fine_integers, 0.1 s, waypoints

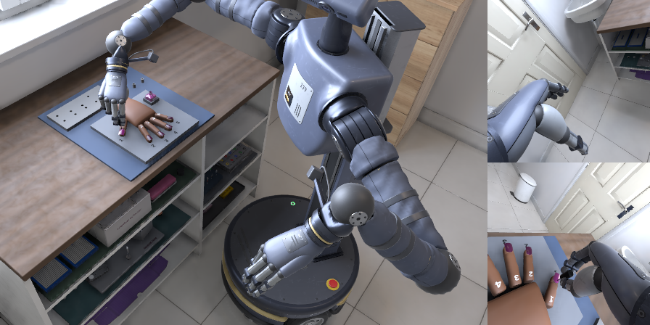R 567 -220 77, 10 19 -98, 27 94 21, 6, tips 14 36 125, 24 57 125, 6 56 126, -10 43 56, -22 42 51. L 351 458 232, 0 0 -100, -100 0 0, 96, tips 15 12 123, 21 -106 124, 4 -106 125, -13 -107 122, -28 -104 102. Base. Camera 622 866 1032, -27 -63 -73, -95 31 8
56696,-22015,7655,4318,30259,3057,575,1443,3595,12452,2369,5696,12517,564,5642,12582,-1005,4325,5593,-2168,4154,5105,35070,45809,23190,22205,-22213,2,9600,1504,1201,12308,2111,-10568,12423,400,-10621,12529,-1254,-10690,12154,-2815,-10437,10222,0,0,0

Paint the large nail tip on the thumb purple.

56692,-22054,7462,4332,30268,3053,0,1591,4593,12149,2207,5085,12304,564,5307,12470,-1019,4351,5574,-2106,4115,5130,35051,45822,23184,22205,-22215,4,9600,1504,1201,12308,2111,-10568,12423,400,-10621,12529,-1254,-10690,12154,-2815,-10437,10222,14,-1,2
